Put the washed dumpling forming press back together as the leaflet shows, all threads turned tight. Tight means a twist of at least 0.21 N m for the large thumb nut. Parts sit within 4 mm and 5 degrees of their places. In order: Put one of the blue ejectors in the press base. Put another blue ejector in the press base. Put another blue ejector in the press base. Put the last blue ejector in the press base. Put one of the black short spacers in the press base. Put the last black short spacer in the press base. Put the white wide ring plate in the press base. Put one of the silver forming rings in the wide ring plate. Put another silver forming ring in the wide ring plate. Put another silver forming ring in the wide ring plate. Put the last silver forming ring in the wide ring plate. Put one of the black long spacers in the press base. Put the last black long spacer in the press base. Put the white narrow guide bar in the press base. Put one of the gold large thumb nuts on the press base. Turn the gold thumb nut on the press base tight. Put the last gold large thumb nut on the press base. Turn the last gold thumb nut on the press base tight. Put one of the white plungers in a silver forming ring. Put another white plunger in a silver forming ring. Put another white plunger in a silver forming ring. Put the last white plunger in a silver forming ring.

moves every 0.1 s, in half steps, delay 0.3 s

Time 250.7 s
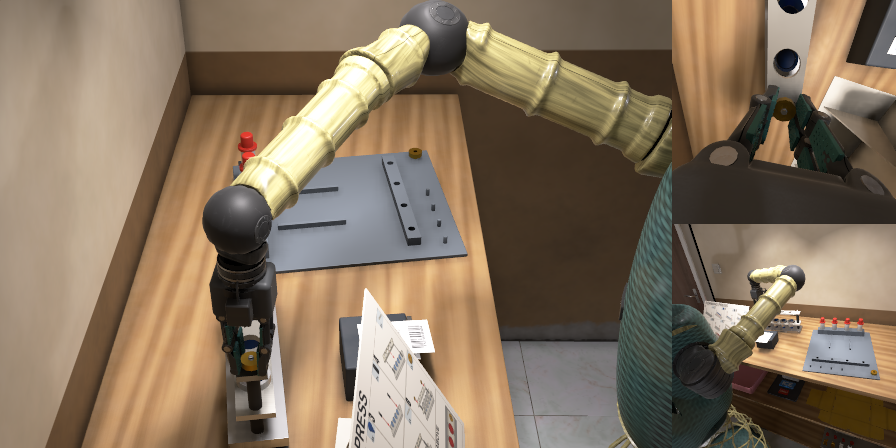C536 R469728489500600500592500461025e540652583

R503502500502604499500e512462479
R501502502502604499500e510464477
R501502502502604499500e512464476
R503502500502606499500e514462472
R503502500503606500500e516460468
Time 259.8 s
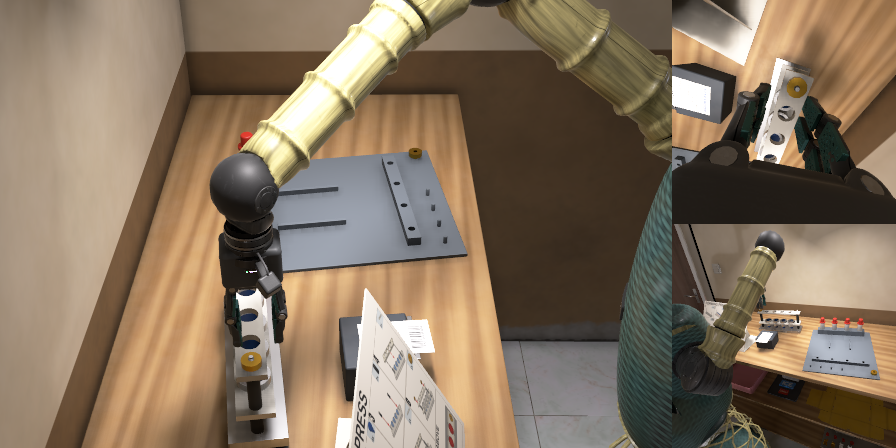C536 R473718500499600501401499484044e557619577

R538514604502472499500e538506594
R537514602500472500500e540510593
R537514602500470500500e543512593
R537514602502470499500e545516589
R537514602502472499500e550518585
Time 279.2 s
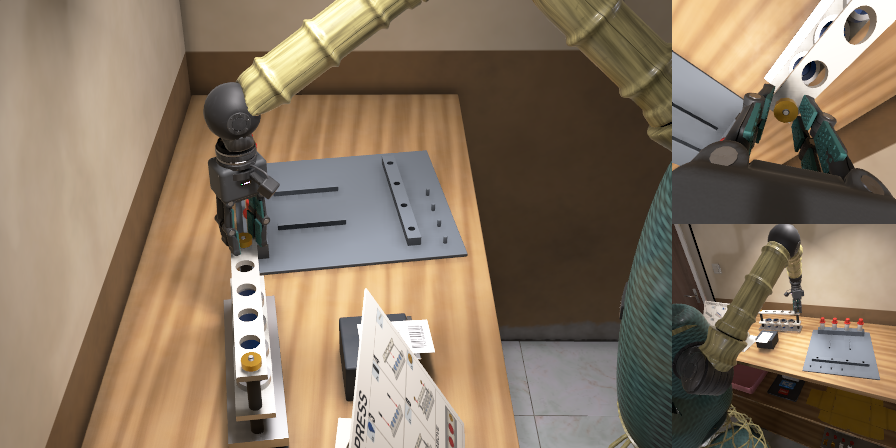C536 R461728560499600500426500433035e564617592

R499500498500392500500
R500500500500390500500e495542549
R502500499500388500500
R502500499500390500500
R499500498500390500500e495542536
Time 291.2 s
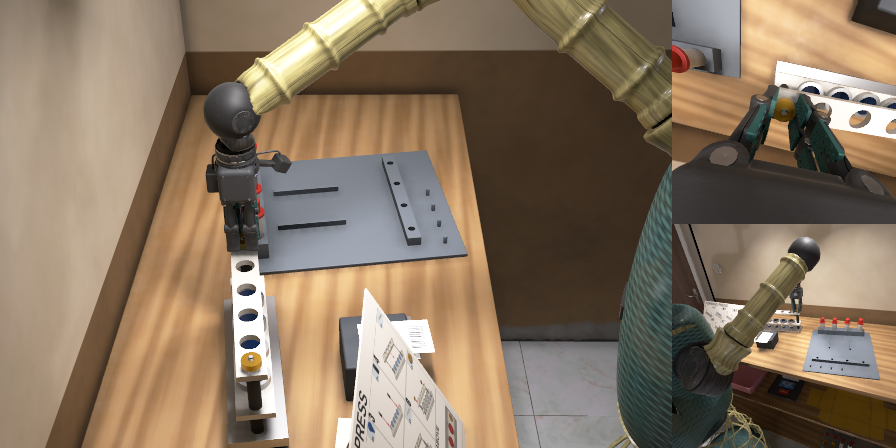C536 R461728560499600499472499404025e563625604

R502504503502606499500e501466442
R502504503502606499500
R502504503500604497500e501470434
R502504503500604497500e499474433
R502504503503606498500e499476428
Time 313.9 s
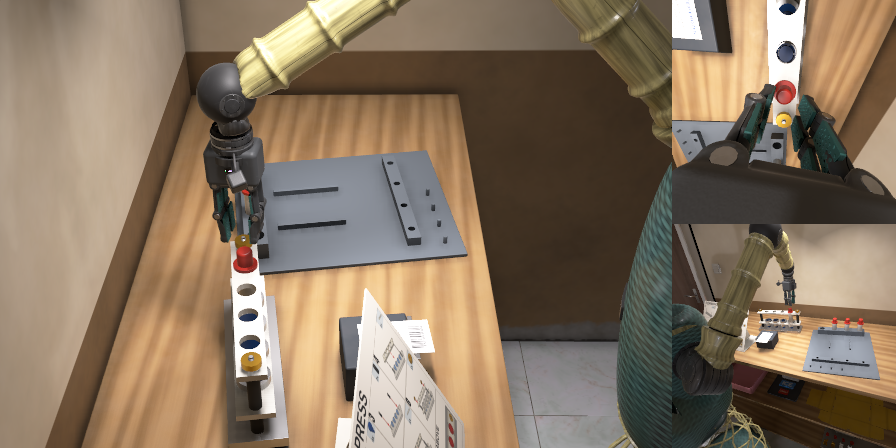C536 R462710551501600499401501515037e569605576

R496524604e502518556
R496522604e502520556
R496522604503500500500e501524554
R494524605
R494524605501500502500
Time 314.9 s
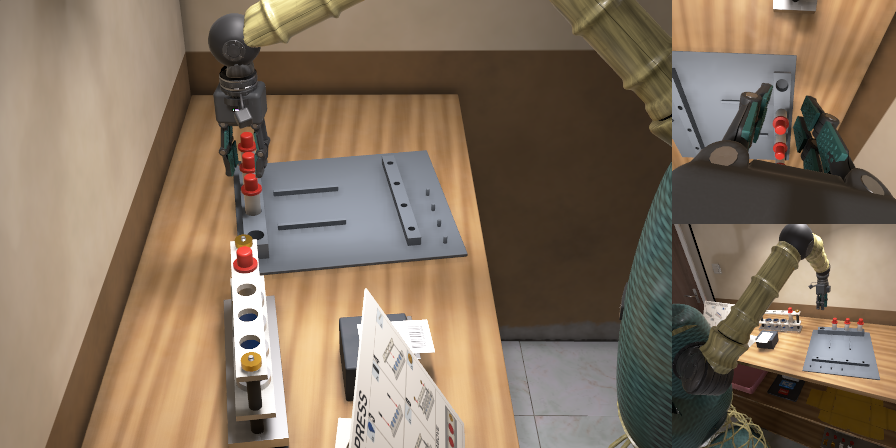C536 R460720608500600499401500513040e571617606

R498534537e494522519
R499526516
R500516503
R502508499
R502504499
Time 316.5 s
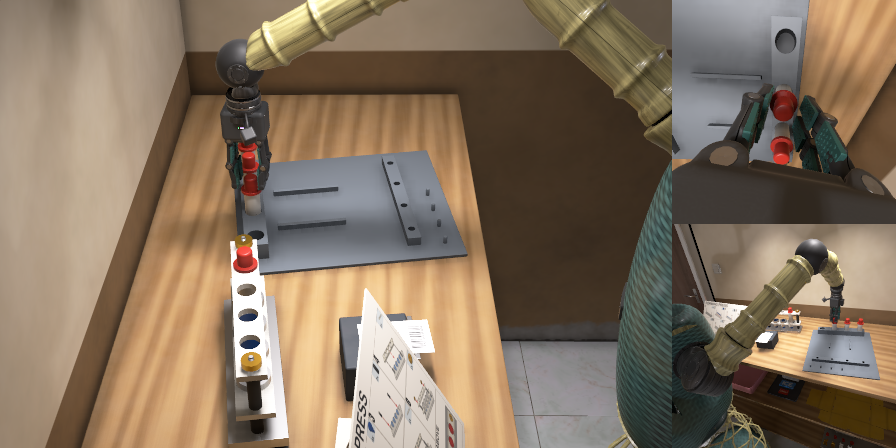C536 R459741624500600500401500513037e566630614

R502498499500500500463
R502498499
hold
hold
hold
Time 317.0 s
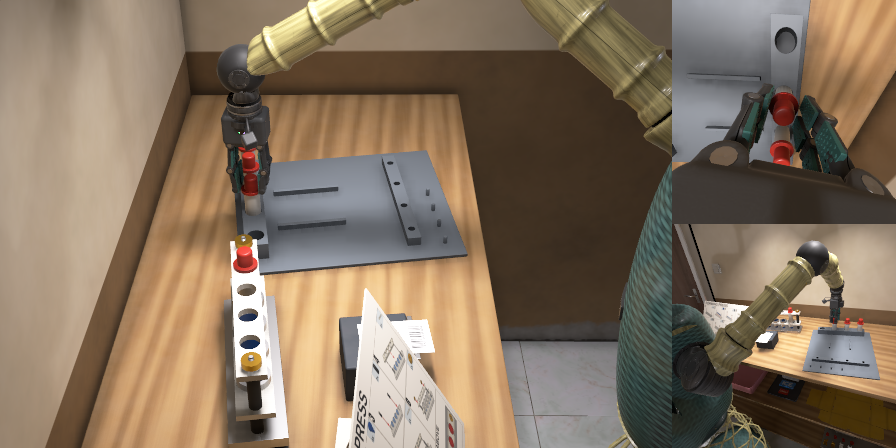C536 R459742624500600500401500513033e566630614

hold
R499474498
R499442498
R500412497e522464493
R502398489e526460491
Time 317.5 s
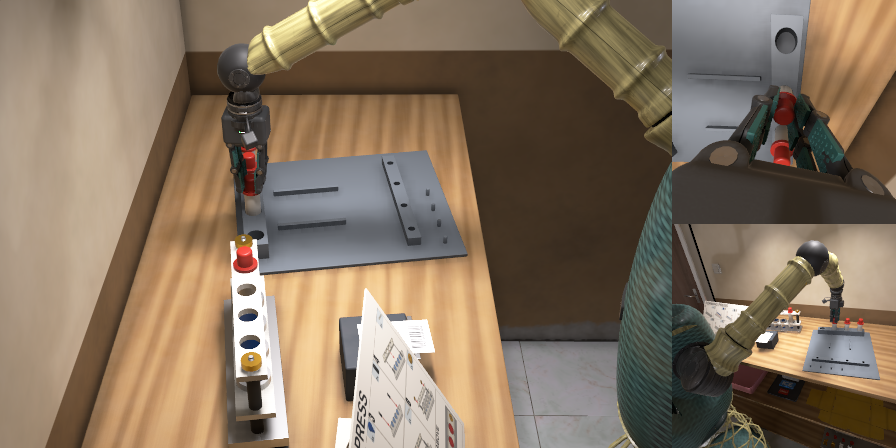C536 R459738624500600500401500513023e566629614

R503400468e523456478
R504414442e519454466
R506434418e513456458
R508452404e508460454
R507464400e505466451
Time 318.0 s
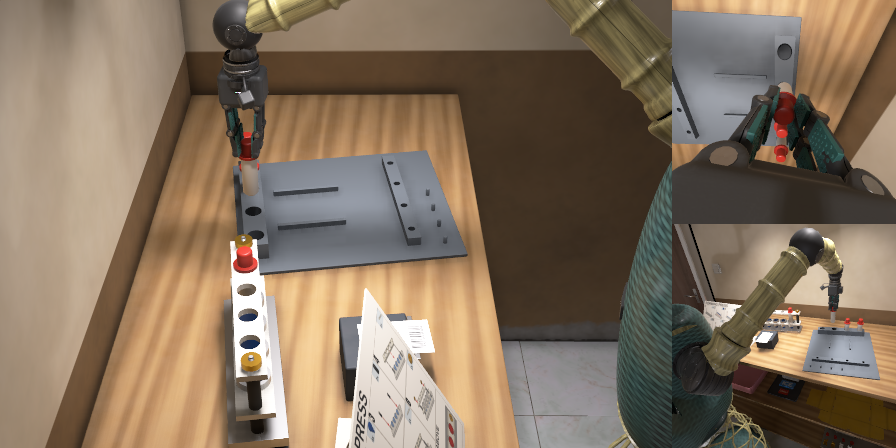C536 R460716617499600500401499513023e573618609

R507464400500502500500e505468451
R508464398e504468449
R508462398e504470449
R507462397499500498500e503474448
R507464400e503478448
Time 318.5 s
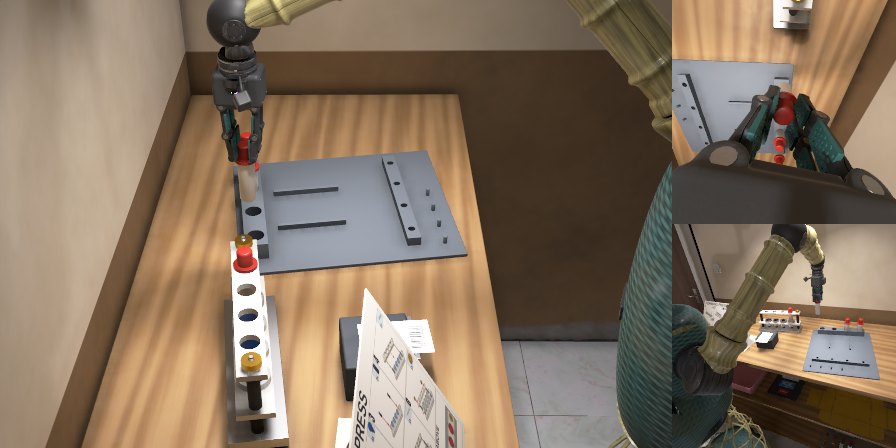C536 R461703587499600501401499514023e575607595

R507464397e503478448
R509464396e505478446
R508464398e503480445
R507464400e503484445
R507470400499502498500e501488444
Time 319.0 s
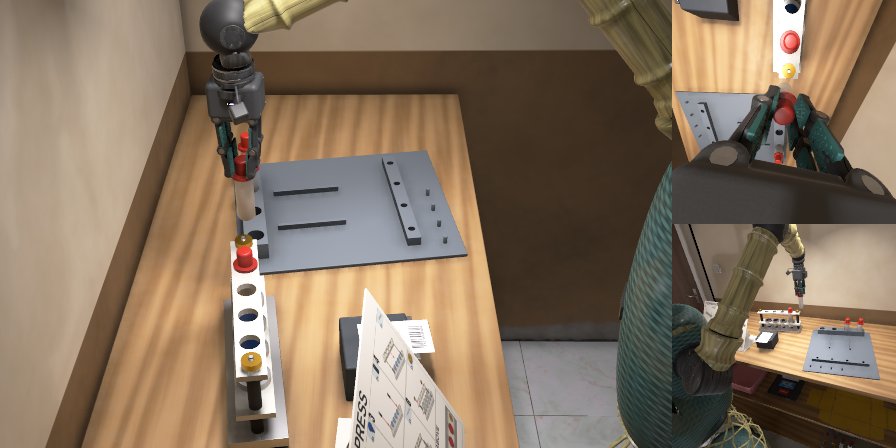C536 R463693559500600500401500514023e576601580

R508480404e499490448
R506508428e494498462
R503536460e488508481
R500542487e489510496
R500528497e494506502
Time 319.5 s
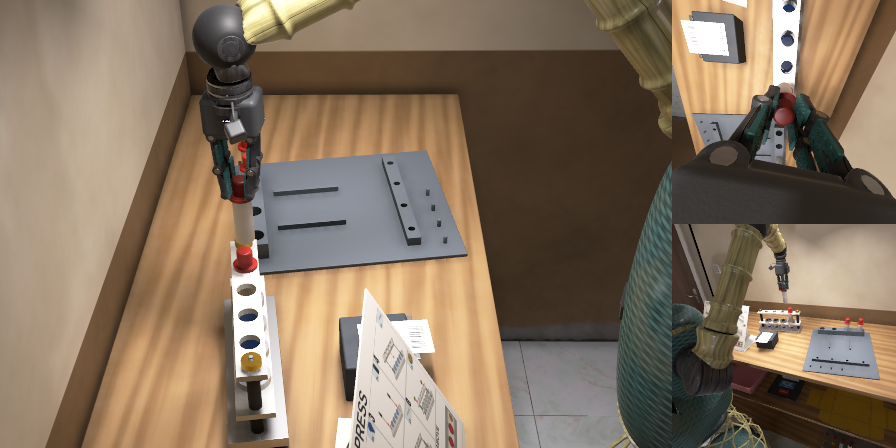C536 R465690535500600500401500515023e575598566

R502512499
R502504499
hold
hold
hold
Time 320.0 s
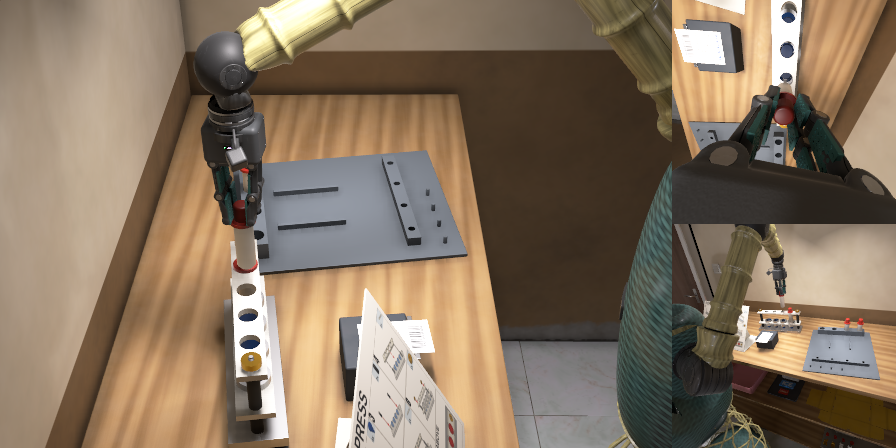C536 R465695534500600500401500514023e573599565

hold
R497520490
R494540482497500500500
R495546484
R498538494
R503526500
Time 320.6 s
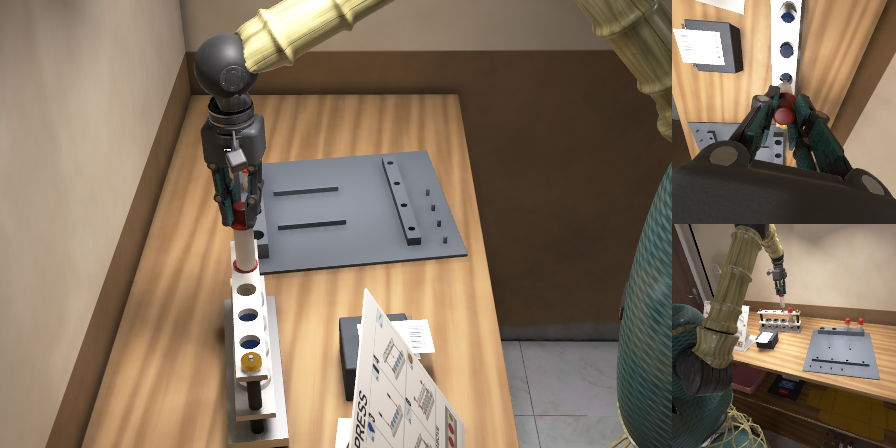C536 R464700532500600499401500514023e571601564

R503518500
hold
R499502498
hold
hold
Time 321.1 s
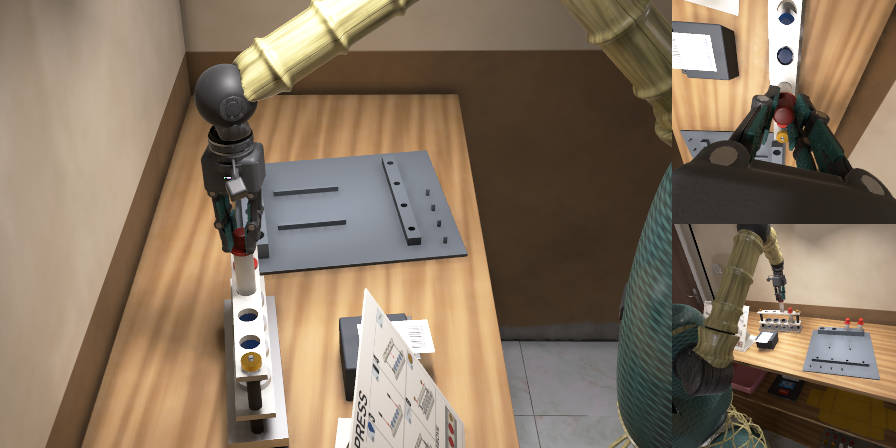C536 R464707532500600499401501514023e569603563

R500522500e490510507
R500546500e483516508
R500562500e478520501
R500564500e479522498
R502556499e480520497
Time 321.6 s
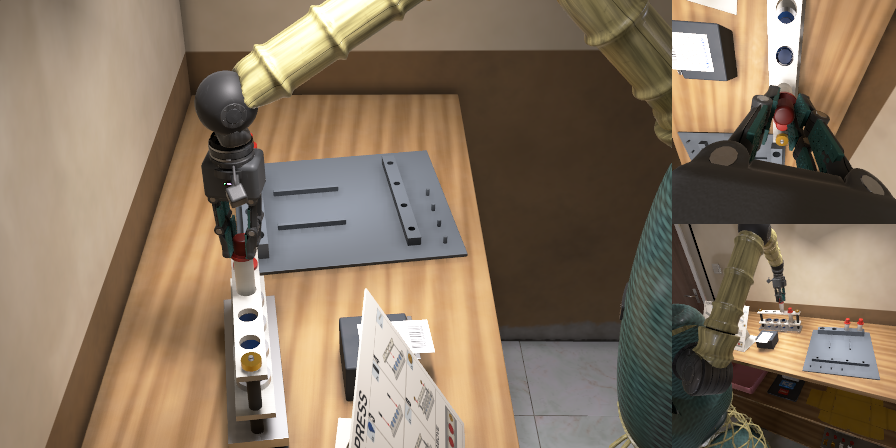C536 R464712531500600499401501514023e567605564

R503544500
R501528502
R500518500
R500508500
hold
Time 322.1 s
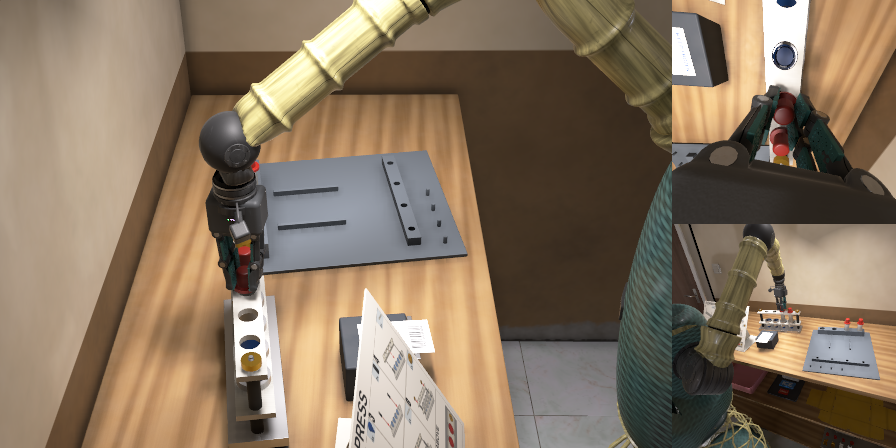C536 R464726532500600499401501514023e563609564

hold
R500504500500500500510
hold
hold
hold
R502484499
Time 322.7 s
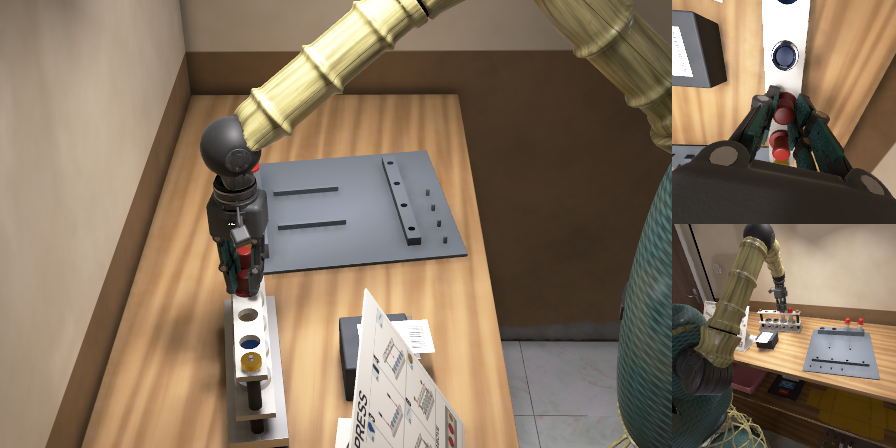C536 R464727532500600499401501514033e562610564

R502458499
R499432506e522478509
R499412516e528474517
R497422542500500500507
R495454576
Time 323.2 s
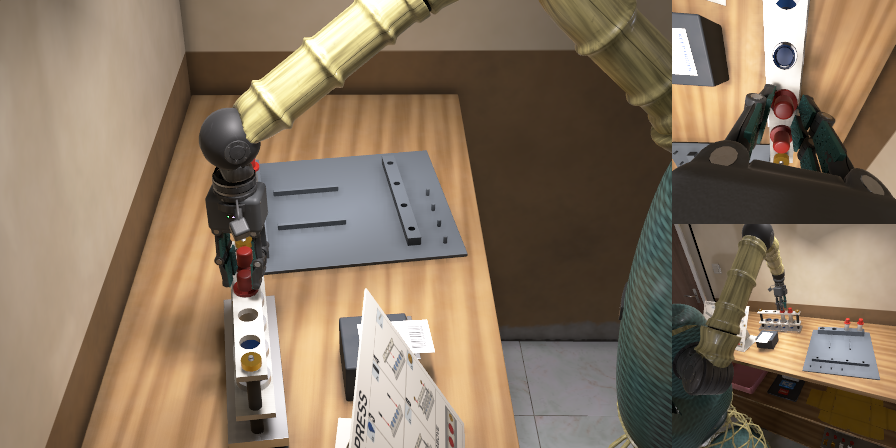C536 R464719532500600499401500514033e565607564

R492490599
R491510607e501512562
R491516604e500516563
R493514603e501516557
R493516603e501518554
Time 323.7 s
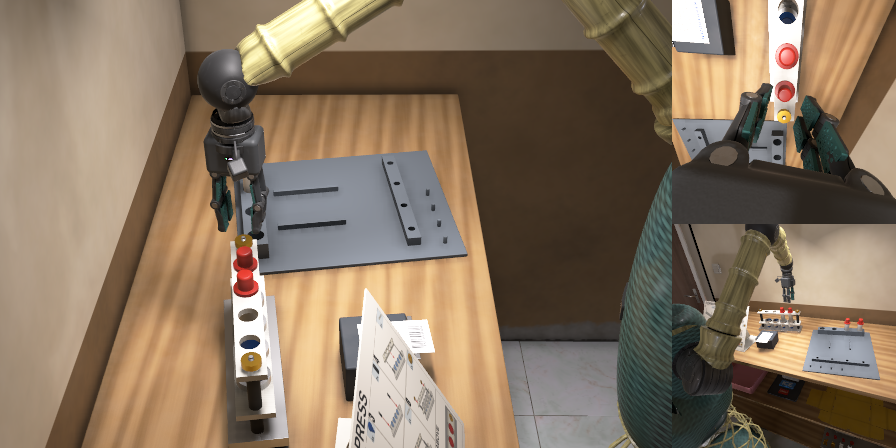C536 R462709555500600498401501514040e570605576

R491516604503498500500e501520554
R491516604
R491516604
R493516603
R494516605e501528554
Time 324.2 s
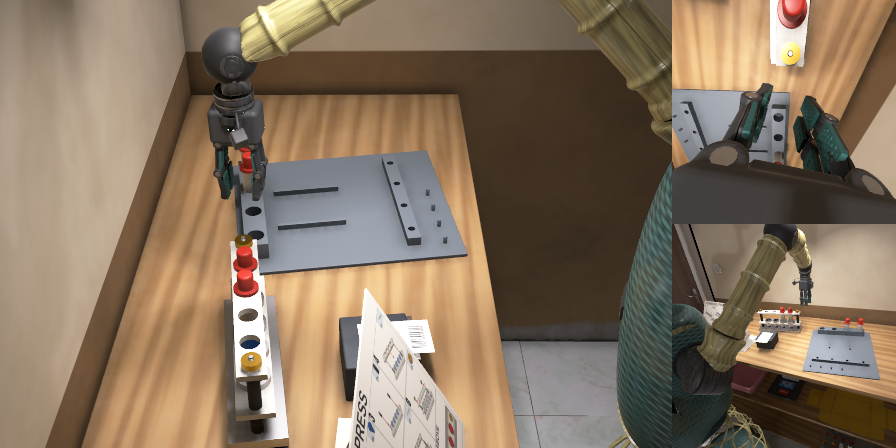C536 R460713582501600499401501513040e570610592

R492516606e502532556
R491516604e500532550
R491518604501500502500e499534546
R491516604e498536544
R493516603e497538542
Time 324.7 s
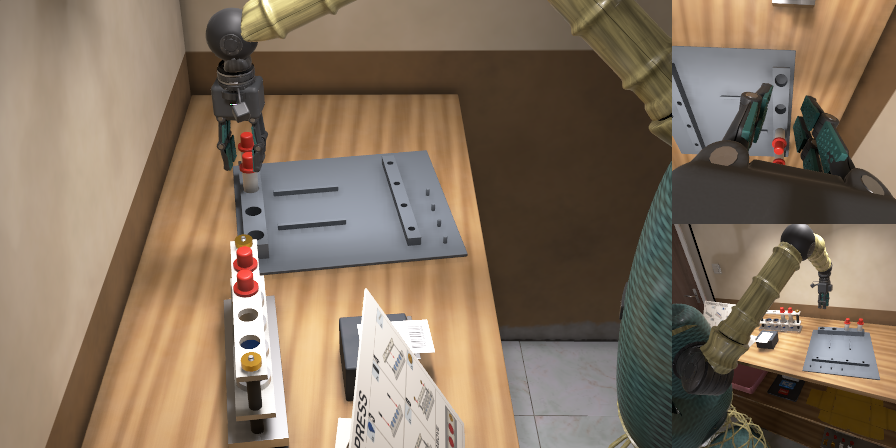C536 R459719613500600499401501514040e570618606

R492516602501498502500e496538541
R494522588e494540535
R495532566e492536526
R496532538e492526516
R499526516
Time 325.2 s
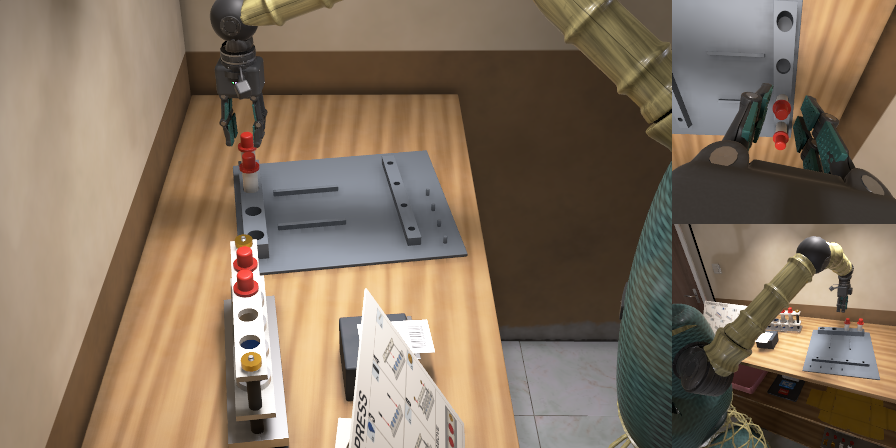C536 R457724640500600499401500513040e569629618

R500516503
R500508497
hold
hold
R500500500
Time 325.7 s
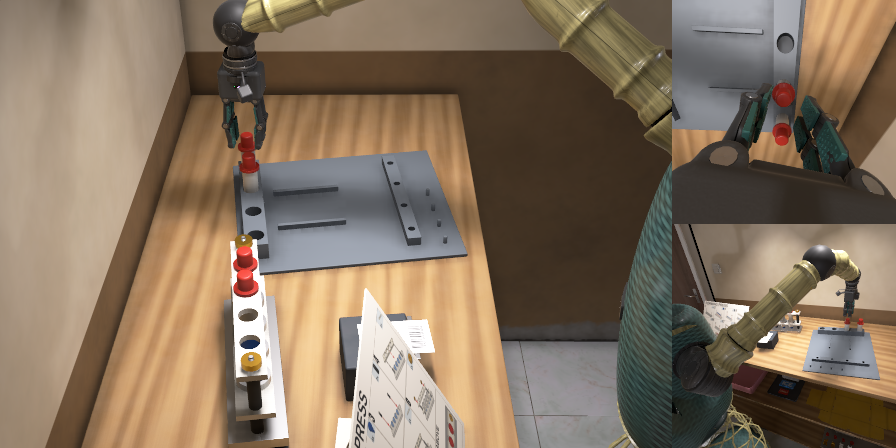C536 R457730644500600500401500513040e568633620

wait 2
R502524499500500500497
R502548499
R502554499
R500542500
R502524499
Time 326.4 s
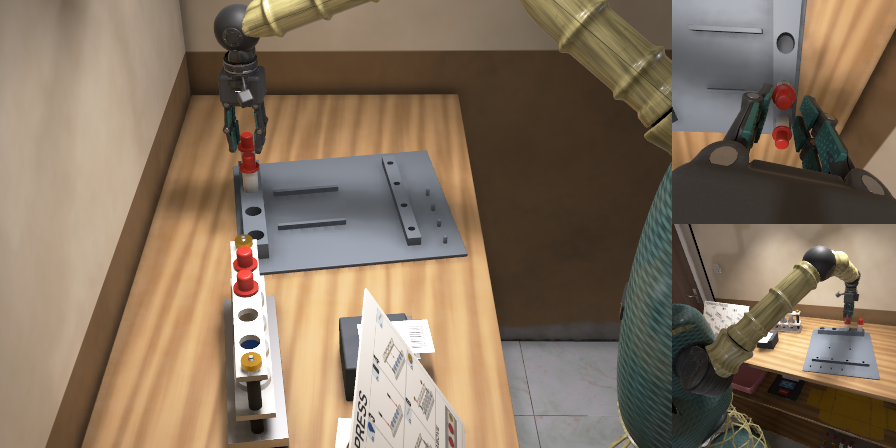C536 R457735644500600500401500513037e567635621

R502510499
hold
R500502500
R500500497502502499463
hold
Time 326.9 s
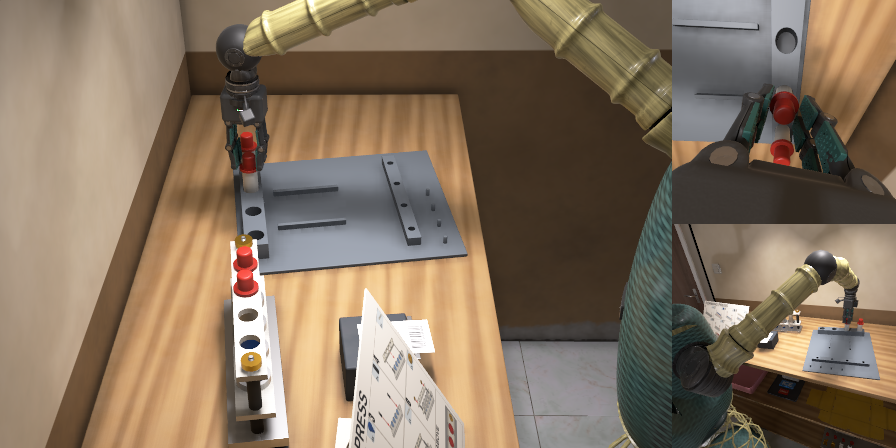C536 R457741644500600500401500513037e565638621

R499498498500500500500
hold
hold
hold
hold
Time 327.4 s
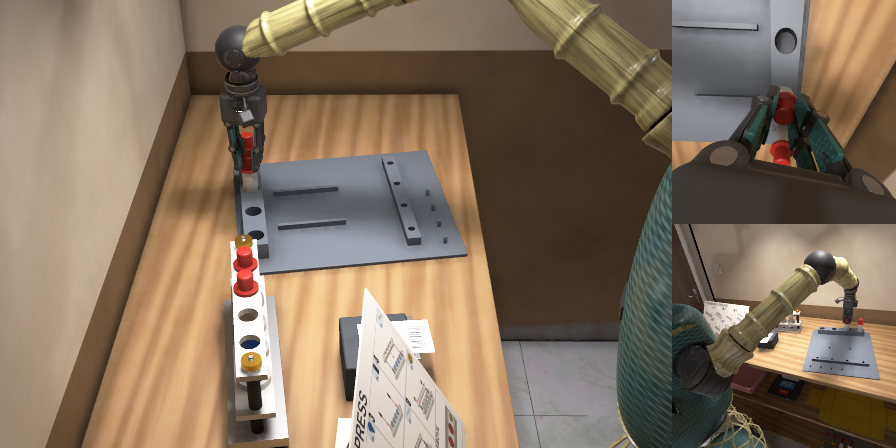C536 R457742644500600500401500513023e565638621

R502472499e510490503
R502440499e516476501
R502412496e520464493
R502398489e520460487
R502402466
R503416440
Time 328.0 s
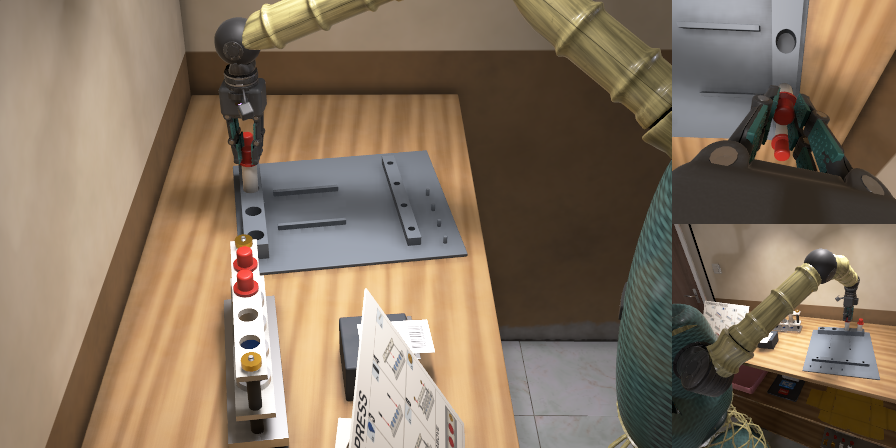C536 R457731644500600500401500513023e568633620

R507440417
R508458401e513452460
R509468396e510458460
R510470397e509460456
R510472397e508462454
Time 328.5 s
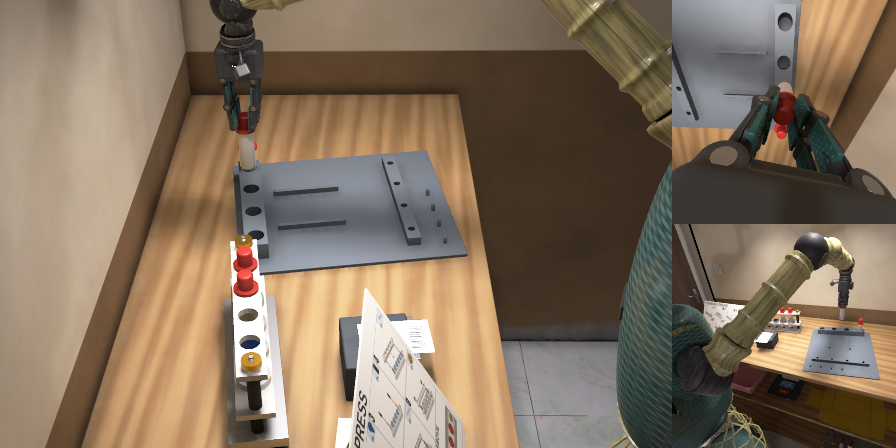C536 R458712629500600500401500513023e572620611

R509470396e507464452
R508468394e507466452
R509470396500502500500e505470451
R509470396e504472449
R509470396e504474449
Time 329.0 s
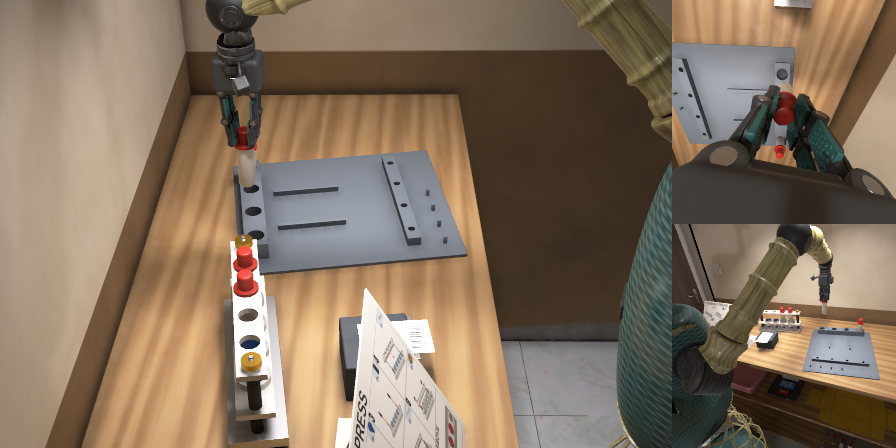C536 R460704601500600500401500513023e574609598

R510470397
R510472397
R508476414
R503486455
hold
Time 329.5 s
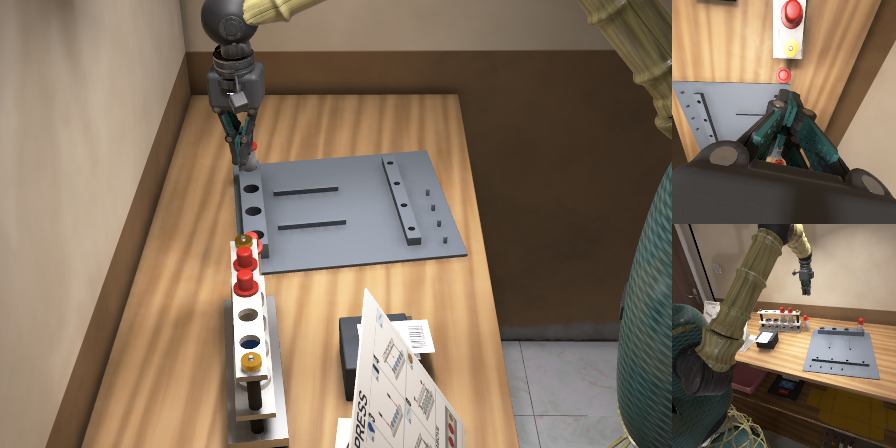C536 R462695569499600501401499514000e576601583

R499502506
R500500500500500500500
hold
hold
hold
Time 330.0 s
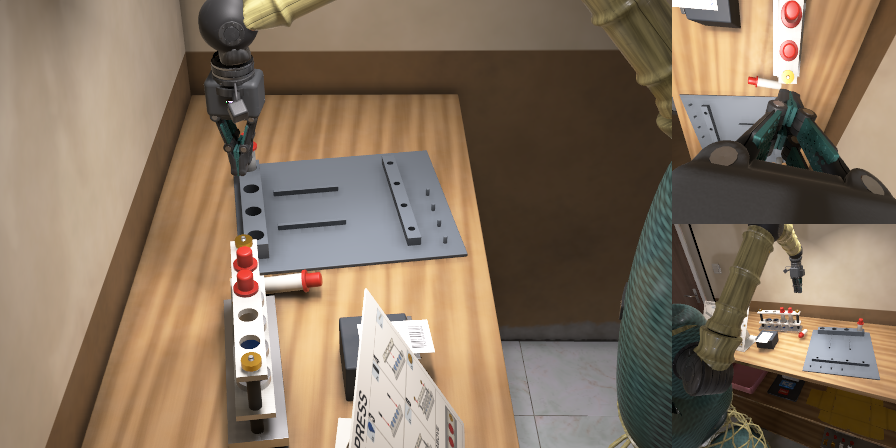C536 R463693564500600501401499514000e576600579

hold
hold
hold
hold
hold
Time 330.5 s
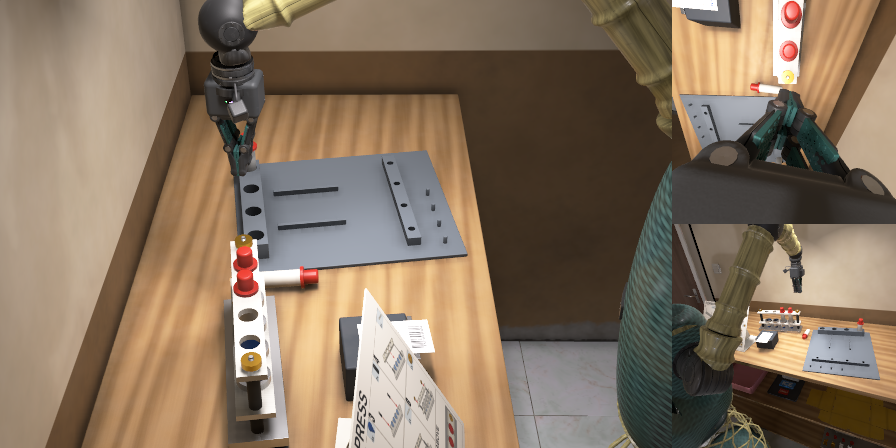C536 R463693563499600501401499514000e576600579

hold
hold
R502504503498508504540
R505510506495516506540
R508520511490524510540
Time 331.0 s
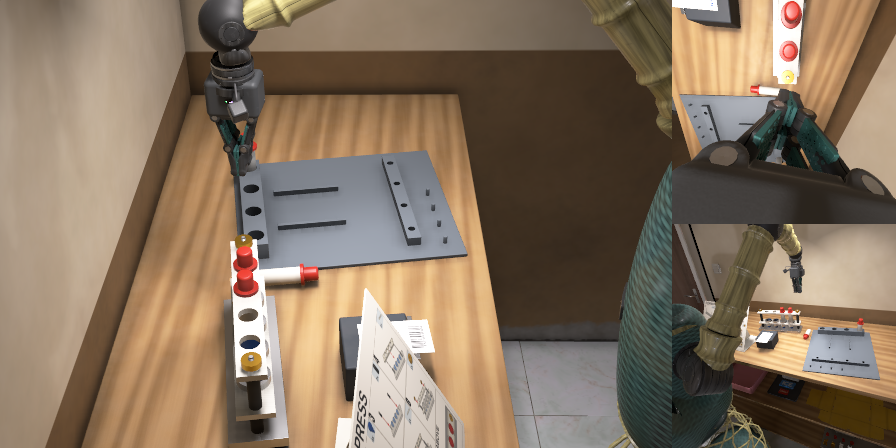C536 R463693563499600501401499514000e576600579

R508530514488528514532
R508534514488530514500
R510534513488532514500
R508534511488532514500e520492520
R508534514488532514500
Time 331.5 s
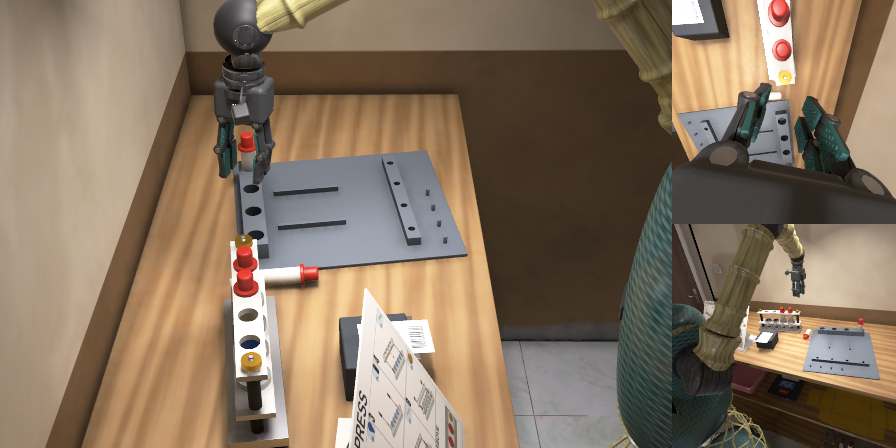C536 R464699566489599493407492536044e581597583

R508536517487532512500
R508536514487532512500
R510536513488532514500
R510534513488532514500
R509534516488532514500
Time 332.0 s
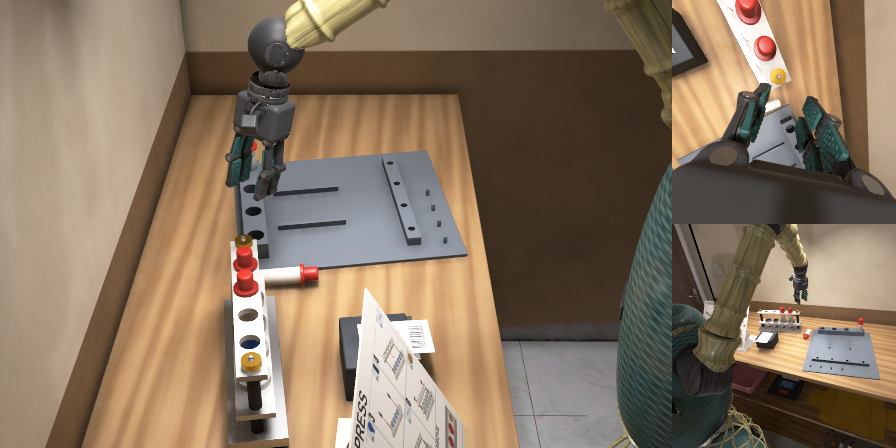C536 R466709570475596488422487561044e585595586

R509534516488532514500
R509536516490532513500
R508534514490532513500
R508534514488532514500
R508536514488532514500
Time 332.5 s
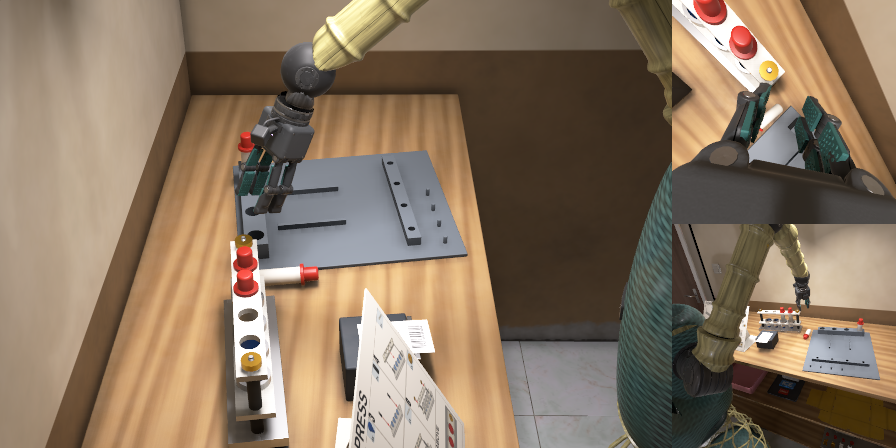C536 R469718574459590487446487583044e587594586

R508538514488532514500
R508536511488532514500
R507536510490532513500
R507538510490530513500
R507550510491526512500e476524521
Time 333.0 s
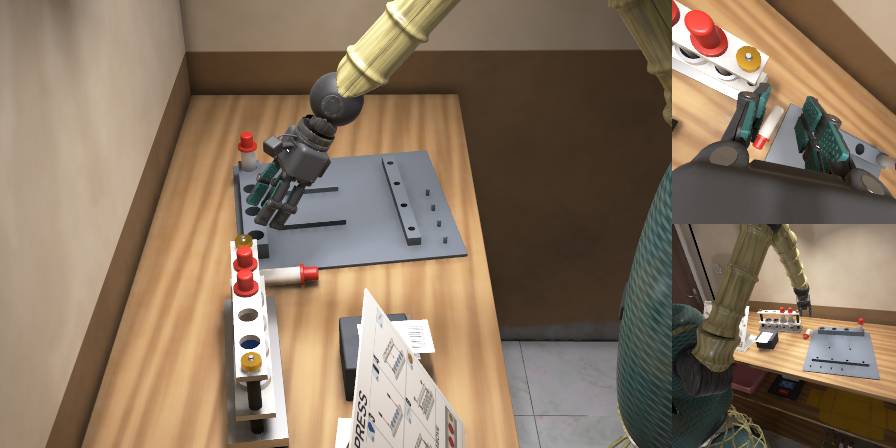C536 R471729578443582493478494597044e586595585

R507560512494520509500
R506566511496510505500
R504560505
R504544502
R502526499500500500500
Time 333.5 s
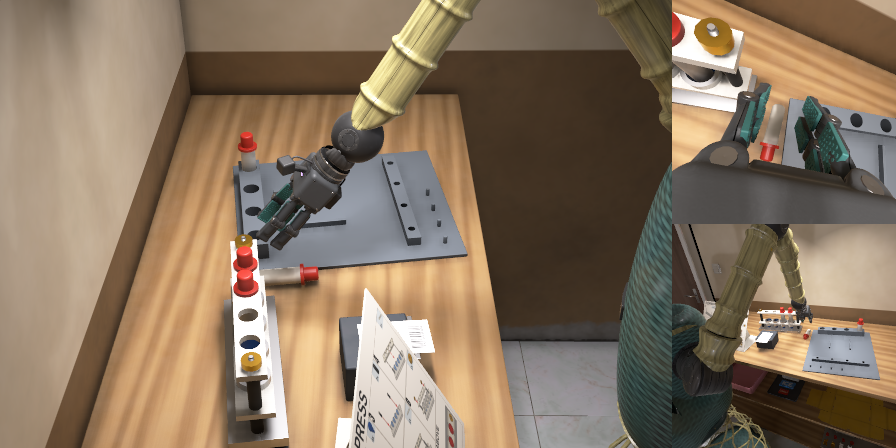C536 R473742580435576500499499600044e578602590

R500512497
R499506498
R500504500
hold
hold
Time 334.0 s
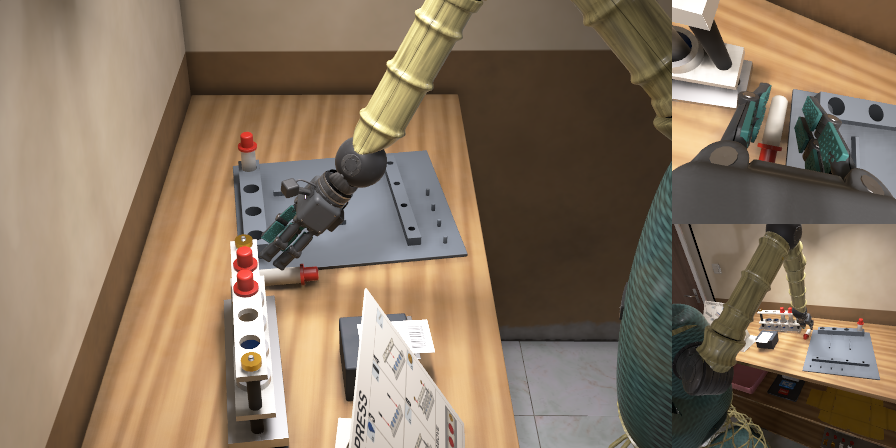C536 R473751581435576500499500600044e575607594

hold
R500520497500498500497
R499540496500496500500
R498544497
R499536498500498500500
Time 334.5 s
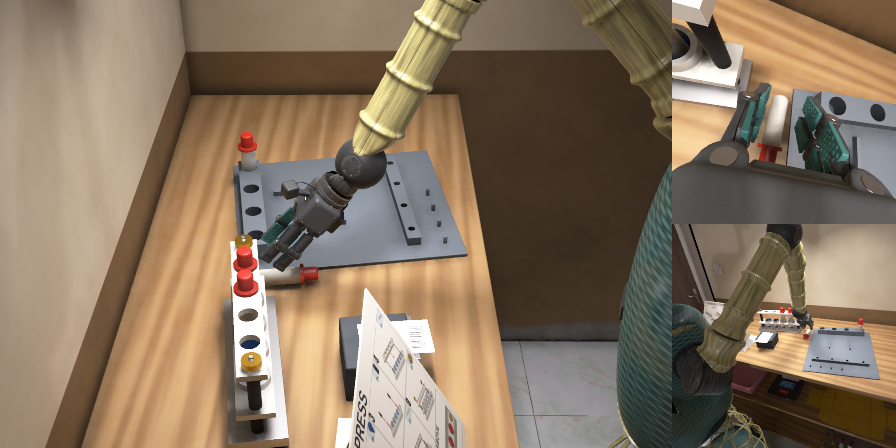C536 R473753580435576499499500600042e574608595

R502520499
R502510499500500500495
R499502496
R501500492
R503498490
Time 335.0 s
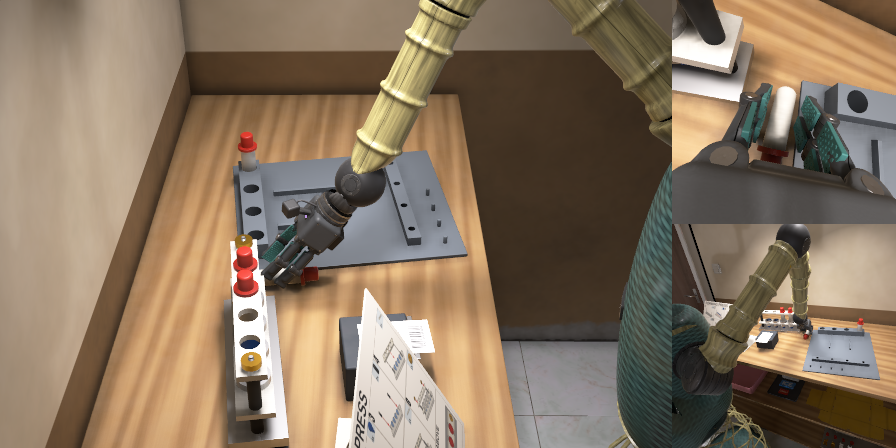C536 R473761580435576498497500600036e570615599

R501500492
R499502496
R499504498
R500506500
R502508499
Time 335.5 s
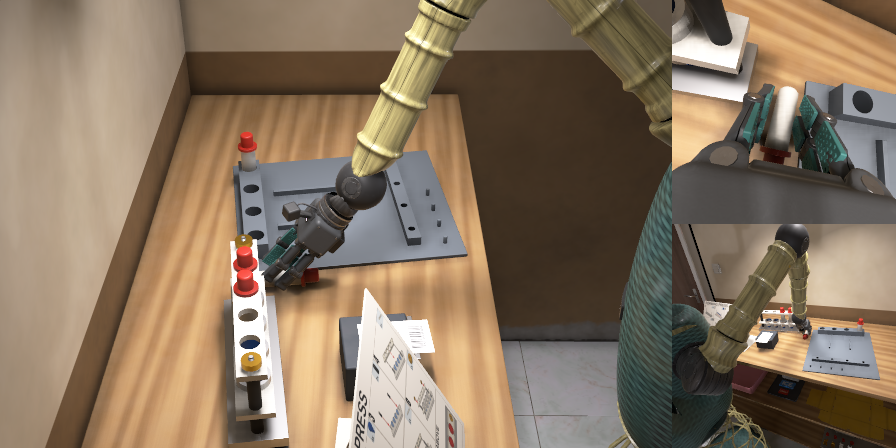C536 R473761578435576498497500600036e569615598

R502506499
hold
R500500500
R500500500500500500464
hold
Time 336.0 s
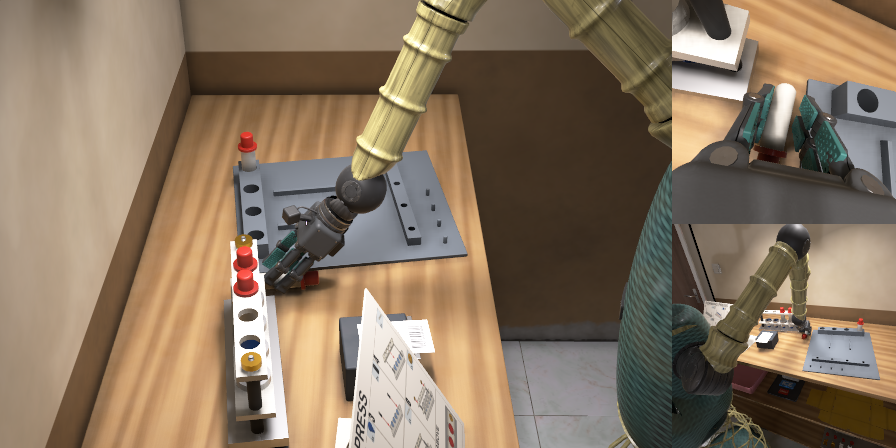C536 R473763578435576498497500600036e568616599

hold
hold
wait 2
R500474500
R500444500
R503414500
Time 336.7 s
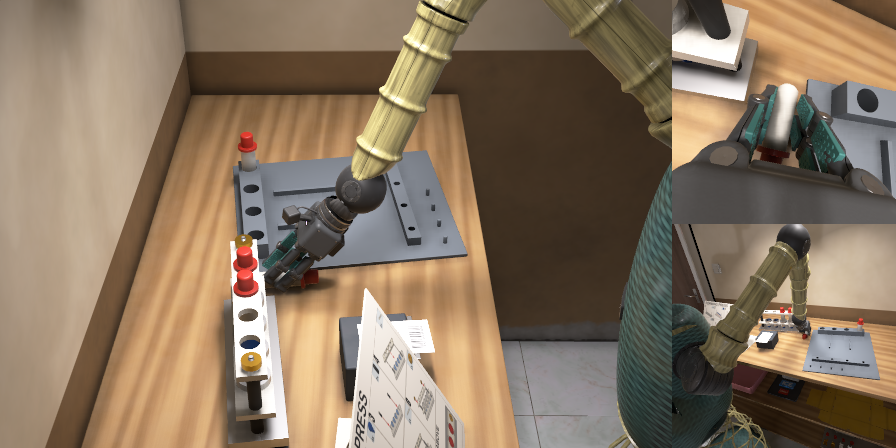C536 R473763578435576498497500600029e568616599

R504404502500500497500
R513424510500500490500
R519450518501500482500
R519476518502498473500
R518490517502500466500
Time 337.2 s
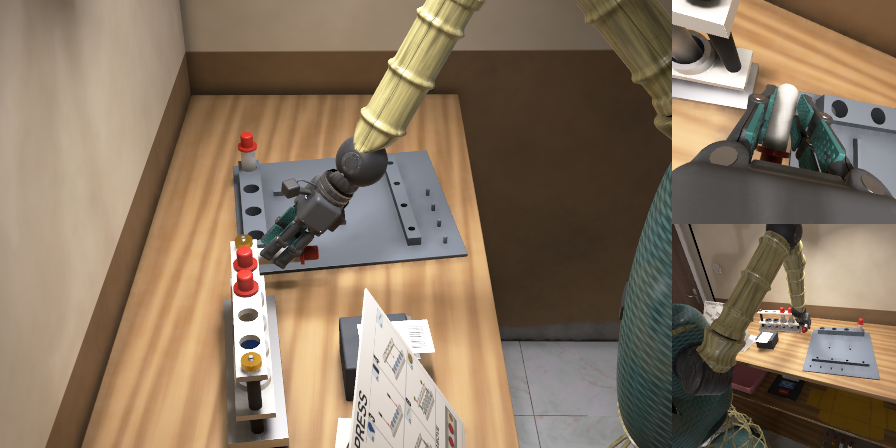C536 R474743580437578498497500600029e580601591

R516498515504500462500e478492394
R518502517504500462500e472502406
R523506520504500462500e468512419
R524510522502498463500e467520433
R524512522504498462500e465526447
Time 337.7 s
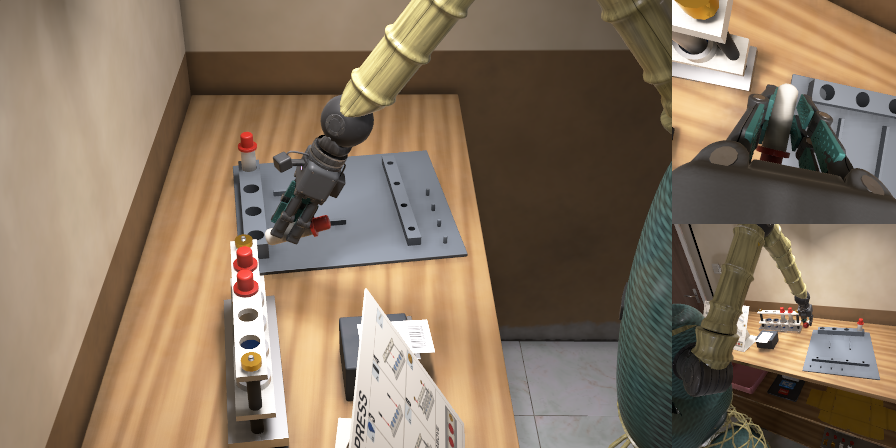C536 R480740584463593499496500600029e578596567

R524510522504500462500e460530457
R524510522504500462500
R526512521502498463500
R526512521502498463500
R525512523504500462500e462540503
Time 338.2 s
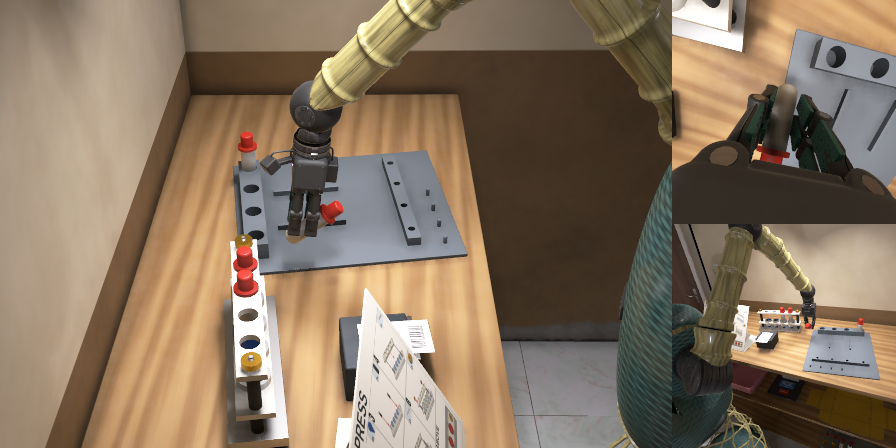C536 R486741589493600500495499600029e569602554

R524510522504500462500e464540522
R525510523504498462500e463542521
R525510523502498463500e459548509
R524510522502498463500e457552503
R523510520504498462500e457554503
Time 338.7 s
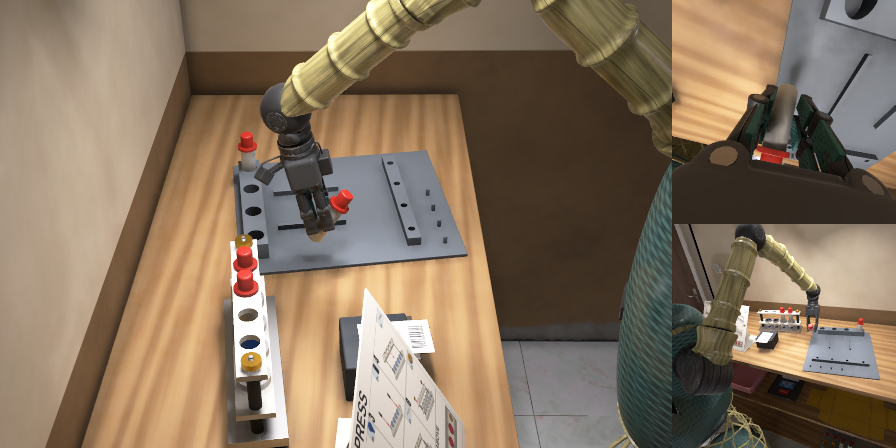C536 R494744596530595503494499600029e559612556

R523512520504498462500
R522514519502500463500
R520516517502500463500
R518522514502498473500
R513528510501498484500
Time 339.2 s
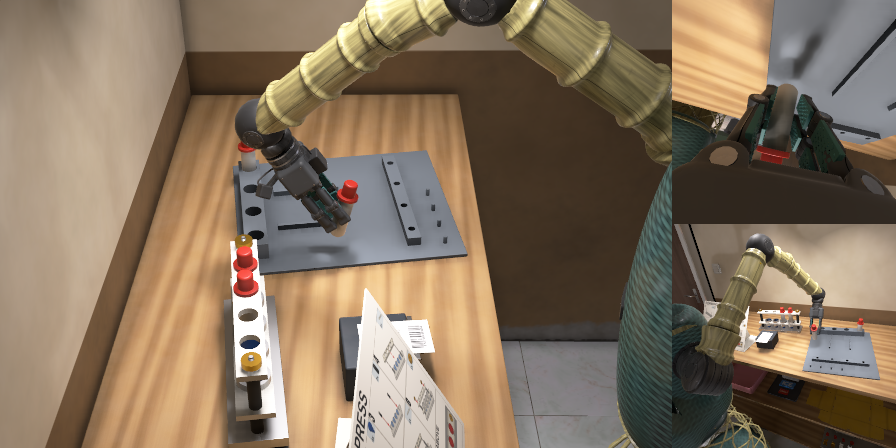C536 R500747602561579505493500600023e549626557

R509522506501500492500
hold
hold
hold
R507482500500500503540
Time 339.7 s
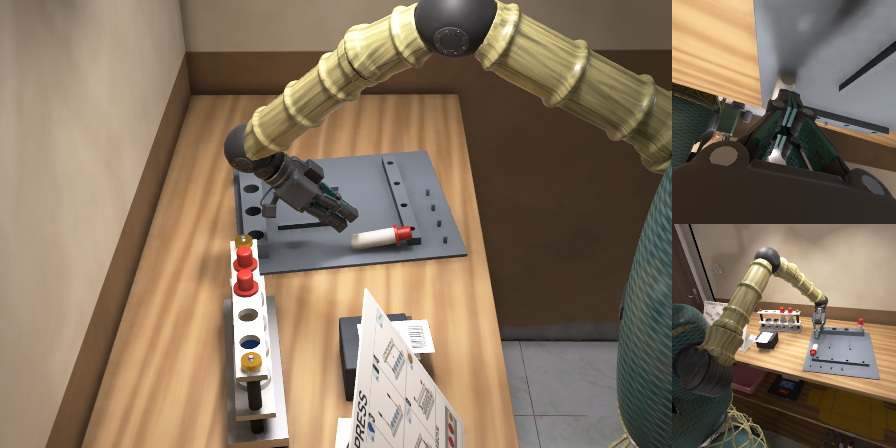C536 R503752604572570506492500600000e543635558

R513466500499500508540
R513470500498500521540
R510486500499500531520
R508494501497502535500
R508496501498502537500
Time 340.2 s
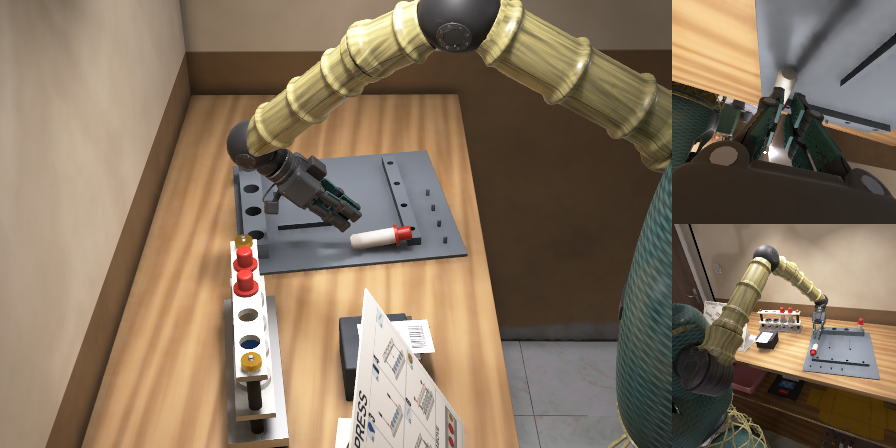C536 R505747604566575505492500600043e548627557

R510496500496500538500e555434516
R512496499496500538500e557436522
R513498500496500538500e557440522
R513500500496500538500e558444527
R513500500498500537500e561448534
